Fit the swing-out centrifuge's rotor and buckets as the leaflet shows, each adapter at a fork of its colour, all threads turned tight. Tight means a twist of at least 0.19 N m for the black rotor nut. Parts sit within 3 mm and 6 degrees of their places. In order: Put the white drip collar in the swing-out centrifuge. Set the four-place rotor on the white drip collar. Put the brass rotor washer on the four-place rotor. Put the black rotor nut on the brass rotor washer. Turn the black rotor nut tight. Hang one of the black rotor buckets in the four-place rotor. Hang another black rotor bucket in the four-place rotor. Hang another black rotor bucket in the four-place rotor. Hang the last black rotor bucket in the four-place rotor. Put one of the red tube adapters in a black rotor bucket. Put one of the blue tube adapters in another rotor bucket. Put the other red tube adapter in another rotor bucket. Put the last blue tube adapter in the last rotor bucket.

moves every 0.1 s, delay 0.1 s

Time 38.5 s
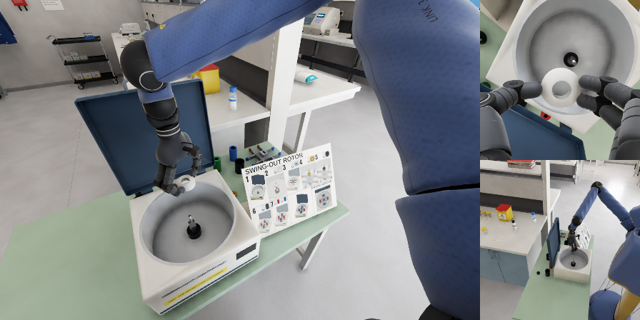C540 R456616352506600496452499412049t500464660i515535662m485536662e552487363 E489540

R484540486499500499500
R488538486499500498500
R494531490
R498522493
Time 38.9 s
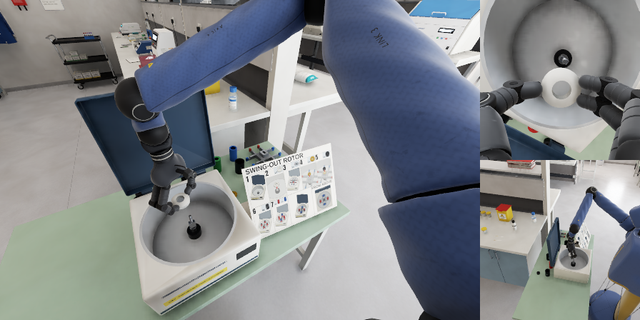C541 R450633346509599494451499413049t500464660i515535662m485536662e539498367 E489540

R500510496
R500502498
hold
hold
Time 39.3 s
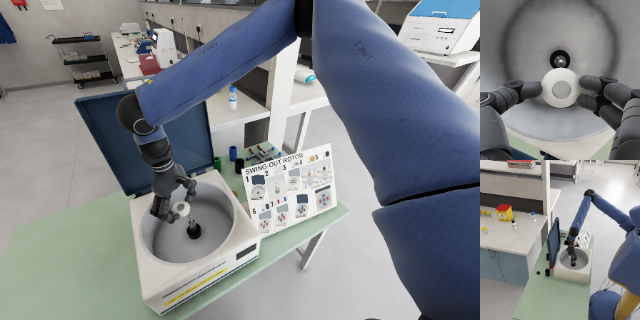C541 R450639345509599494451499413049t500464660i515535662m485536662e537503369 E489540

hold
hold
R500499500
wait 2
R499499499
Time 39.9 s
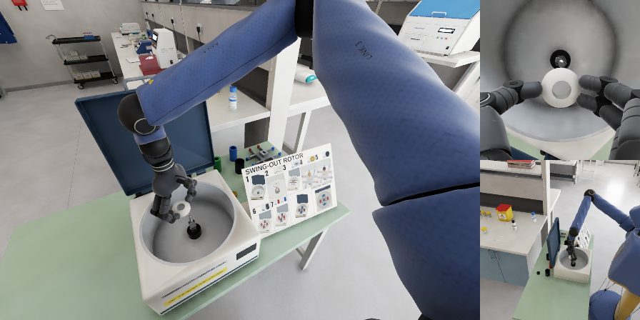C541 R450639345509599494451499413049t500464660i515535662m485536662e538503369 E489540

hold
R500499498
R507500495e505499500
R514501491e510499501
R516504490e512503503
R514508491e510507504
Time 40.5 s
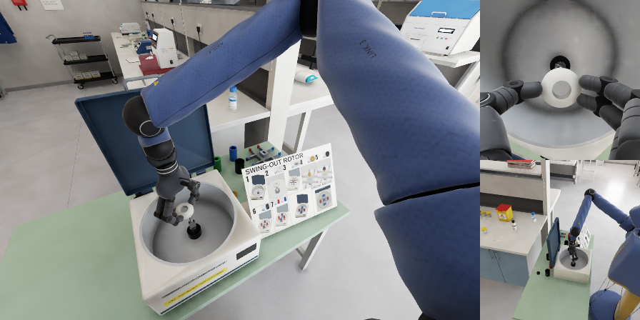C541 R454640343509599494451499413049t500464660i515535662m485536662e540502369 E489540

R508516494e503513505
R501522498e495518506
R499523499e494517506
R499520499
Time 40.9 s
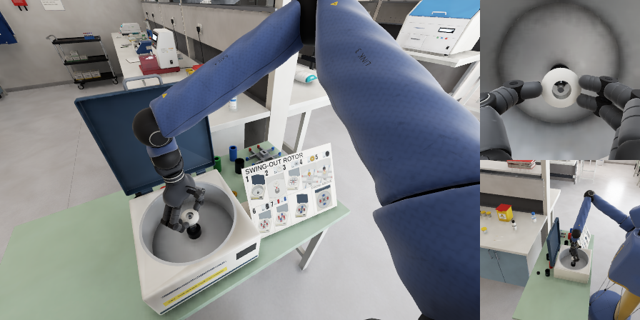C541 R457648341509599494451499413049t500464660i515535662m485536662e541507371 E489540

R500518498
R500516498
R499515499
R499516499
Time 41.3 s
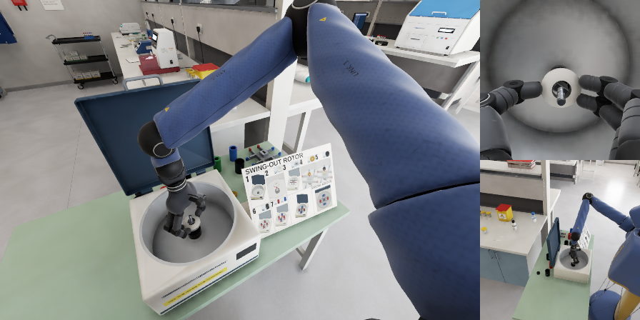C541 R457656341509599494451499413049t500464660i515535662m485536662e538513373 E489540

R500515499
R500512499
R499511499
R499510499
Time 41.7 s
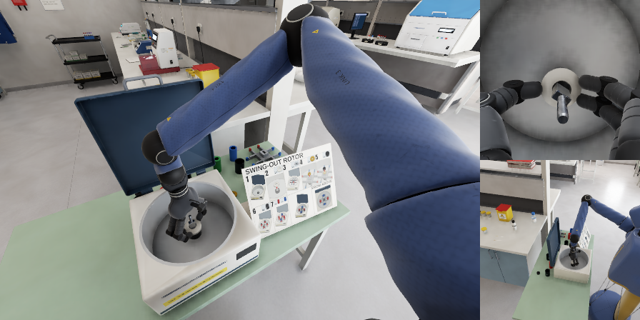C541 R457663341509599494451499413049t500464660i515535662m485536662e537518374 E489540

hold
R500501499
hold
hold
Rt500503499m500497500
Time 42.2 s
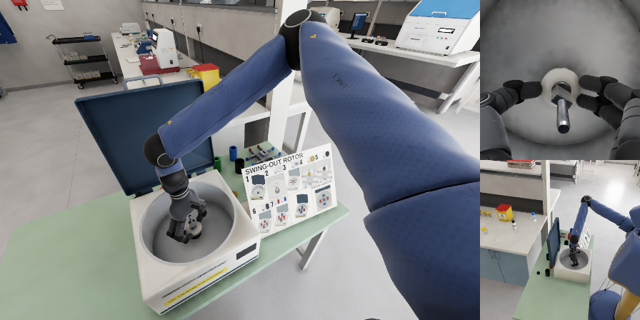C541 R457665341509599494451499413049t500464660i515535662m485535661e537521375 E489540

Rt500501500i500499500m500499500
Rt500499501i500501501m500501501
Rt500498503i500502504m500502504
Rt500496506i500504506
Rt500496507i500504507m500501505
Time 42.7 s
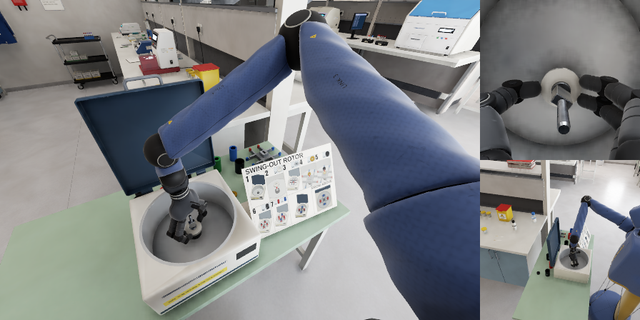C541 R457665341509599494451499413053t500461662i515537664m485537664e537521375 E489540

Rt500498504m500503504
Rt500498502
Rm500502502
Rt500500499i500500499
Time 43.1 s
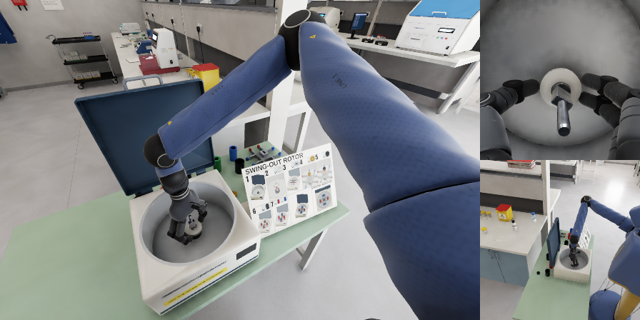C541 R457665341509599494451499413060t500458668i515540670m485540668e536521375 E489540

hold
hold
R499490499i500501500e501492498
R499479499t500502498i500498496m500497496e504484496
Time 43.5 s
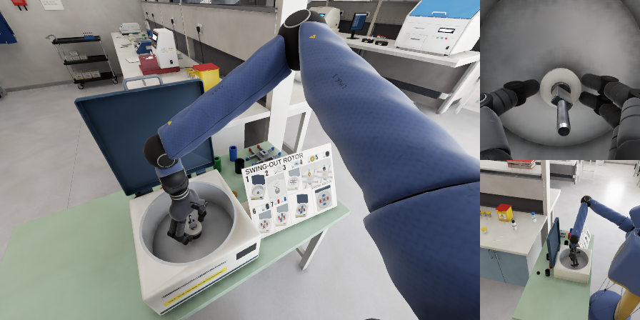C541 R457665341509599494451499413059t500458667i515540669m485541669e536521375 E489540

R499469498t500502499i500499500m500498500e508479495
R500463498t500506499i500496500m500495500e510475493
R500457501500501500500t500502498i500501500m500500499
R501455503t500502500i500497498m500497498
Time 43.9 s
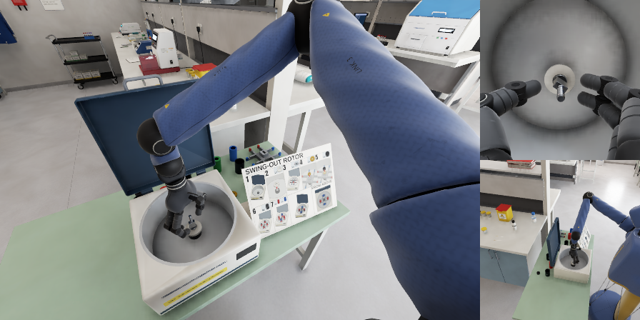C541 R457651341508599494451499413053t500462666i515538668m485537668e539511373 E489540

R504454508500502500500t500505499i500494497m500495497
R508455515500503500500t500497500i500500498m500501498e524473490
R514464523500504500500t500499499i500501500m500501500e528478491
R518475530500505500500t500496498i500503499m500503499e530487495
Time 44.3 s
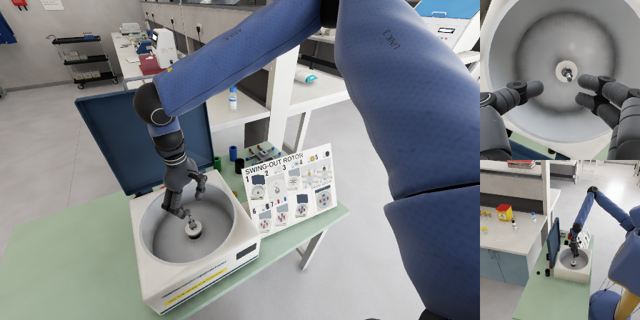C541 R460631347507600494448499415049t500464665i515535665m485535665e549498368 E489540

R522488538499505500500e531497499
R525496543500505500500i500501499
R527504544500505500500
R527507544501505500500
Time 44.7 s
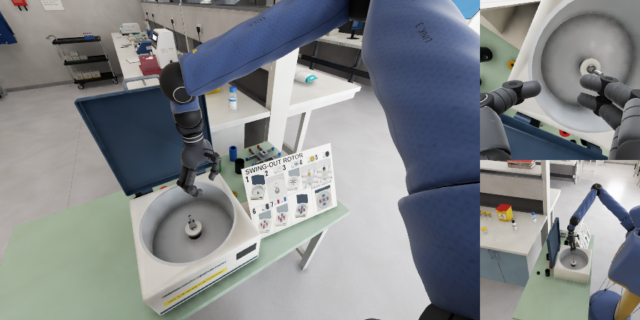C541 R470627364506600493442498419053t500461663i515537664m485537664e563495367 E489540

R527509543501505501500e526510502
R527510542501505501500e525510501
R528510541502505501500e524513502
R528510541502505501500e523513502
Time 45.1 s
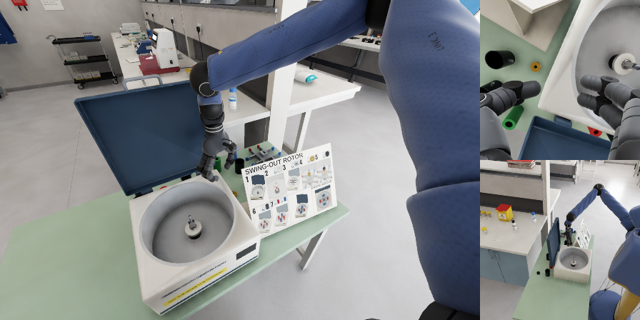C541 R482632384504600492436497424053t500461663i515537664m485537664e575499368 E489540

R529511542502505501500e520513502
R529511542502505501500e519512501
R528511541502505501500
R528511541502505501500
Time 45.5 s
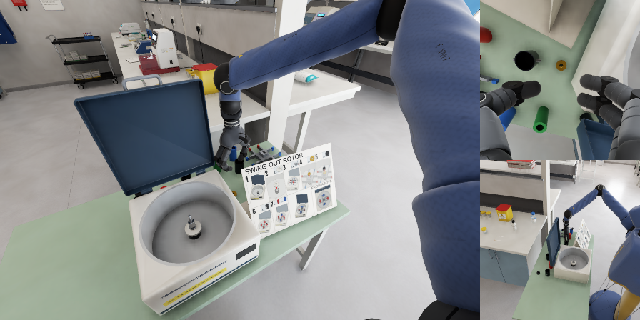C541 R495637403502600493430496429053t500461663i515537664m485537664e584504368 E489540

R528512541502505501500
R528513541502504500500e515527506
R527514541502504500500e512529507
R527515541502504500500
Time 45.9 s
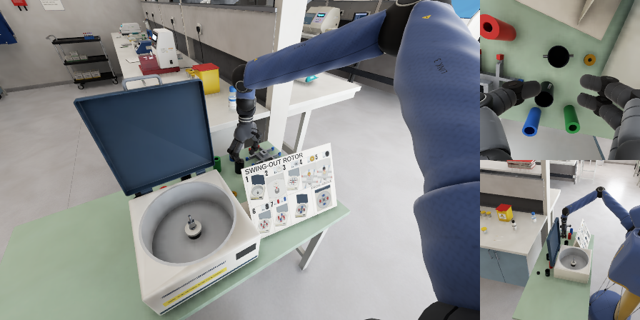C541 R507643421500600494425496434054t500461663i515537664m485537664e591512370 E489540

R526515541502504500500
R525516541503504500500
R525517541503503499500e499529508
R525518541502503499500e496532509
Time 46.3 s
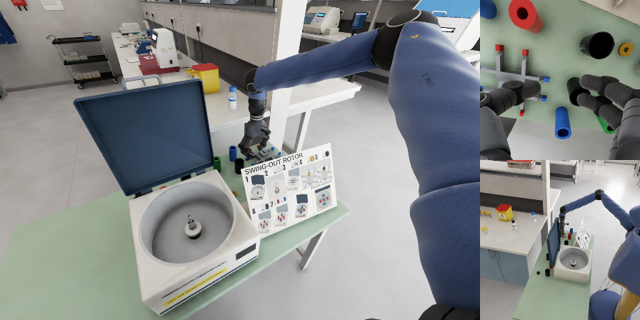C541 R519651440499600496421497438054t500461663i515537664m485537664e593521372 E489540

R524520540502504499500e489527509
R522519540503504499500
R520517537503503499500
R519516532502503499500e485528508
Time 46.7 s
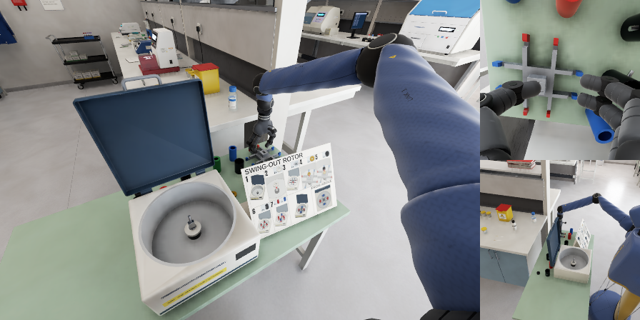C541 R529660458500600498418498443054t500461663i515537664m485537664e589531375 E489540

R513514524502503499500e490529506
R508511515502503499500e491524505
R503505506
hold
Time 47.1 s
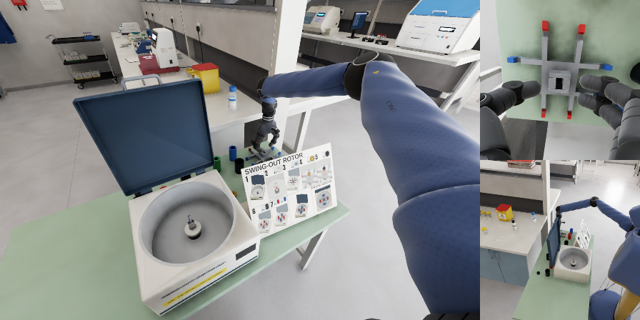C541 R535666468500600499416500446054t500461663i515537664m485537664e585541377 E489540

R499498498501500500500
R499498499
R499500500
R496508501
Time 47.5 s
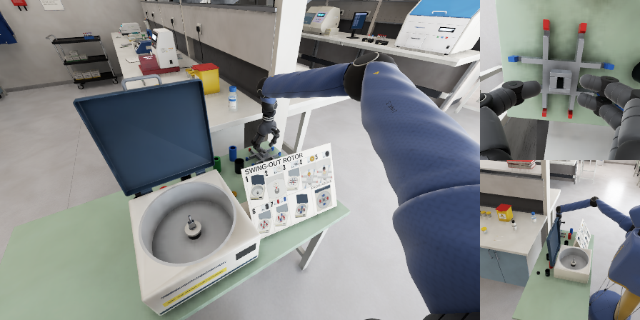C541 R535666468500600500416500446054t500461663i515537664m485537664e585541377 E489540

R494515502501501500500
R495519501
R497519501
R498518499
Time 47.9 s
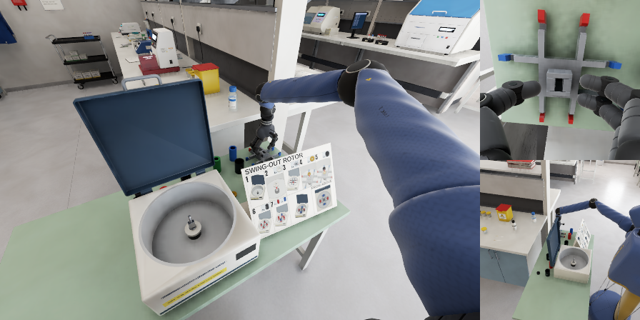C541 R534673469500600500415500447054t500461663i515537664m485537664e583546378 E489540

R499514499
R499507499
hold
hold
